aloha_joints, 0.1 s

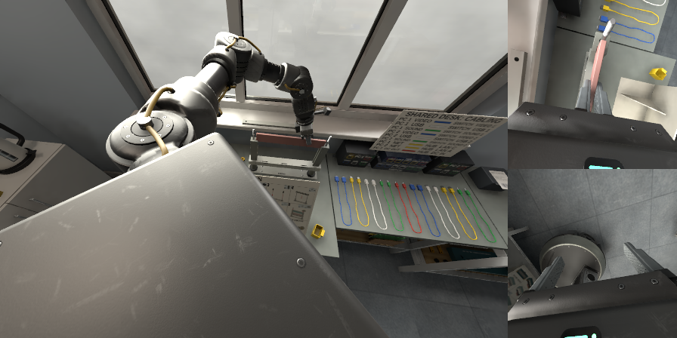R joints 14 48 -117 80 7 -31 149, 59 -402 654, 0 0 -100, -71 -71 1, 110. L joints 85 49 -106 85 -49 0 -96, 606 351 1030, 26 -24 -94, -67 -74 0, 8. Torso joints 926. Base. Head 55 57. Camera 91 58 1609, 32 45 -83, 82 -58 0
[1.484, 0.853, -1.858, 1.490, -0.856, 0.006, -1.672, 0.08, 0.242, 0.836, -2.041, 1.404, 0.126, -0.546, 2.601, 1.00, 0.926, 0.000, 0.000, 0.000, 0.957, 0.988]

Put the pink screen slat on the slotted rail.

[1.458, 0.856, -1.859, 1.483, -0.826, -0.002, -1.687, 0.00, 0.242, 0.836, -2.041, 1.405, 0.126, -0.546, 2.601, 1.00, 0.926, 0.000, 0.000, 0.000, 0.957, 0.988]
